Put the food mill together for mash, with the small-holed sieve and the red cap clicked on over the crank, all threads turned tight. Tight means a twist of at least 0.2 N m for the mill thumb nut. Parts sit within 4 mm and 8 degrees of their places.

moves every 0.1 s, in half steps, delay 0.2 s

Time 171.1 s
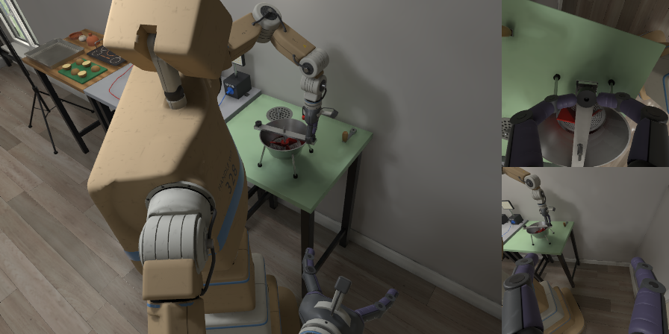C545 R527646323542541581585512449126t500426646i500574647e460655262 L535725504499600500464500407024t500522630i500482631e498621525

L496498500500404500500t500498499i500499499
L496498500500394500500
L496498500500390500500
L496498500500388500500e500504500
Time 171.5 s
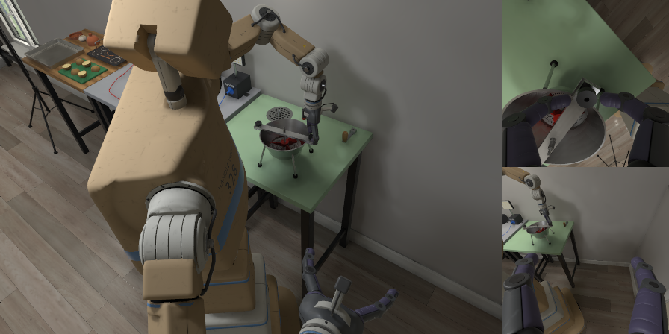C545 R527646323542541581585512449126t500426646i500574647e460655262 L535725504500600500519500402035t500526630i500474630e497623526

L496498500502388499500
L497498499502388499500
L497498499500390500500
L499496498500388500500
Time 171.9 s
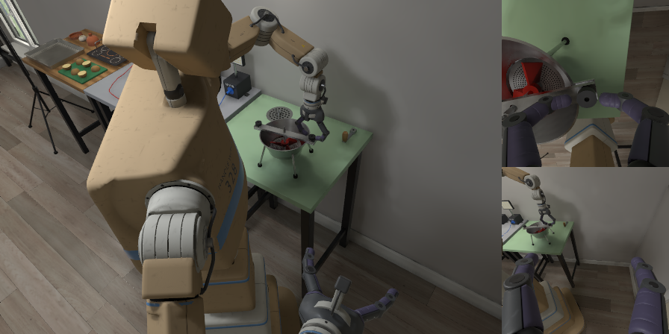C545 R527646323542541581585512449126t500426646i500574647e460655262 L534725504500600500583500444034t500526630i500475630e496624526

L497498499500388500500
L497498499500392500500
L497498499500390500500
L499498498500390500500
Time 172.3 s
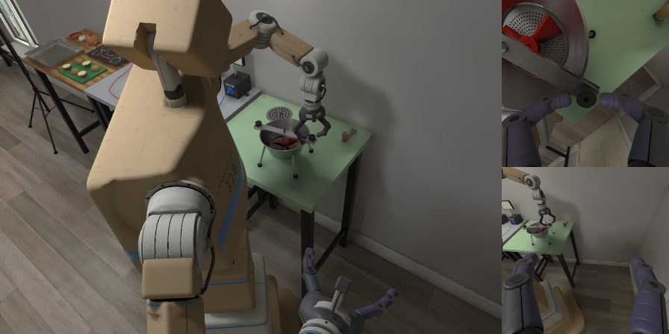C545 R527646323542541581585512449126t500426646i500574647e460655262 L534725504500600500598500520034t500525630i500475630e495627527

L499498498500390500500e505506496
L499498498500388500500
L499496498500388500500
L500498500500388500500
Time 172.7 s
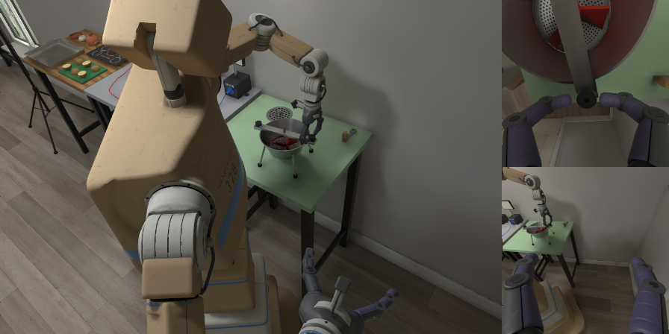C545 R527646323542541581585512449126t500426646i500574647e460655262 L534725504500600500556500583034t500525630i500475630e494629527

L500498500500390500500
L500498500500388500500
L500496500500392500500e502504499
L498498501500392500500
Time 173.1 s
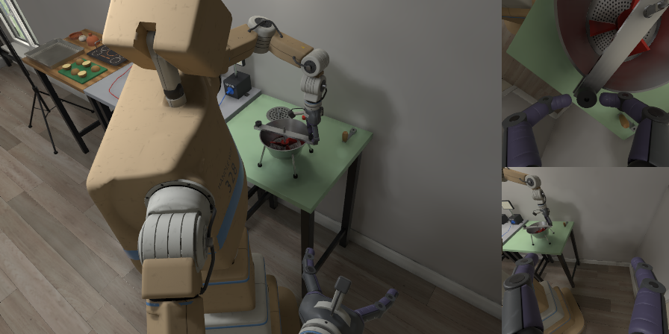C545 R527646323542541581585512449126t500426646i500574647e460655263 L535725503500600500479500598034t500525630i500475630e494631527

L498498501500392500500
L498496501500412500500
L499498503500436500500
L498498501500464500500
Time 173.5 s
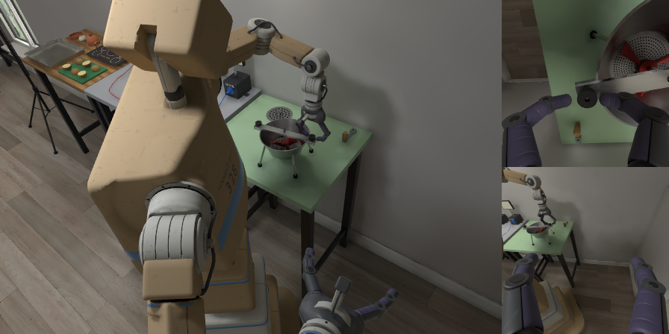C545 R527646323542541581585512449126t500426646i500574647e460655262 L535725504500600500417500556034t500525630i500475630e493632527

hold
hold
hold
hold
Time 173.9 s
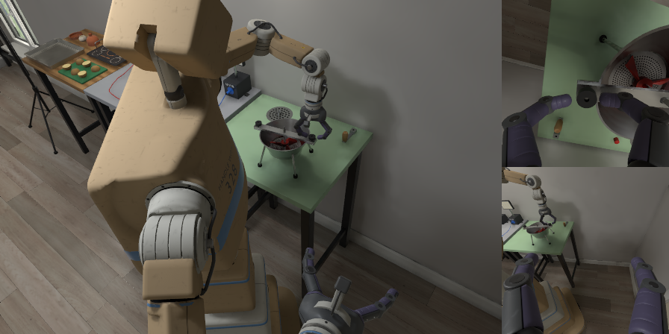C545 R527646323542541581585512449126t500426646i500574647e460655262 L535725504500600500407500536034t500525630i500475630e493633527

Lt500495500i500505500
hold
L498498501500502500500i500505500
L498498501500504500500t500502500i500505500
Li500505500
L498496501500506500500i500505500
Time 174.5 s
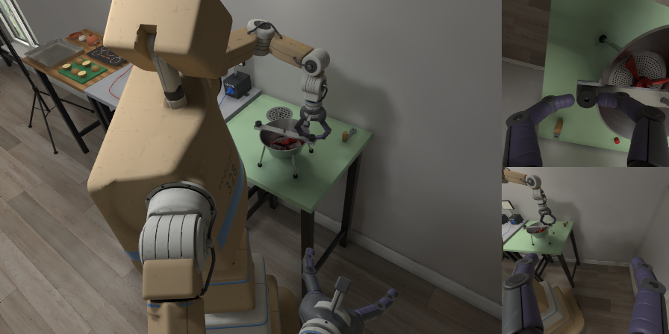C545 R527646323542541581585512449126t500426646i500574647e460655262 L535725504500600500407500537026t500522630i500479630e493633527

L497496499500522500500t500499500i500501500
L496498500500542500500t500492497i500510495
L496498500499570498500t500485493i500519488
L496498500499592498500i500520487e506490498
